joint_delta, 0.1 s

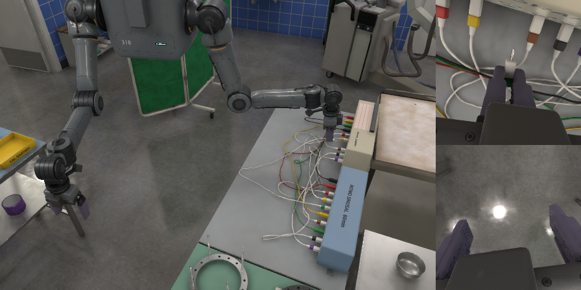R joints 28 -5 -10 67 3 -96 8, 585 -149 101, 0 0 -100, 0 -100 0, 94. L joints 1 12 97 87 -2 -91 -14, 9 732 75, 3 13 -99, 99 -16 1, 11. Torso joints 591. Base. Camera 1197 501 996, -75 -16 -65, -19 98 -3

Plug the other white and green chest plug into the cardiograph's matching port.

R500500500500500500500500 L494546519419477539464489 B500500500
